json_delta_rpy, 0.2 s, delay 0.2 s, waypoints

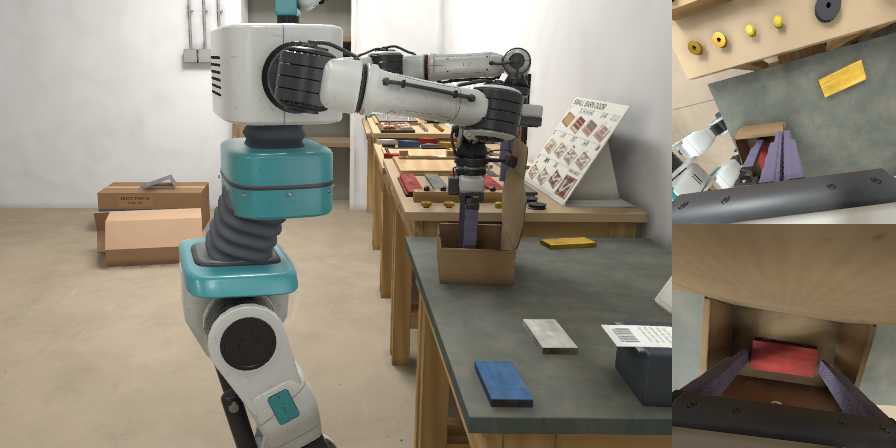R 453 -3 822, -1 0 -100, -36 -93 0, 128. L 599 109 958, -11 -12 -99, 93 -36 -6, 2. Base. Camera -199 -1328 1225, 26 94 -23, 96 -26 0

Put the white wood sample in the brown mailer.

{"right": {"position": {"x": -10.2, "y": -23.0, "z": 71.2}, "rotation": {"roll": 0.1, "pitch": -0.1, "yaw": -6.7}, "grip": 0.63}, "left": {"position": {"x": -0.5, "y": 0.0, "z": -0.1}, "rotation": {"roll": 0.0, "pitch": 0.0, "yaw": 0.1}, "grip": 0.00}}
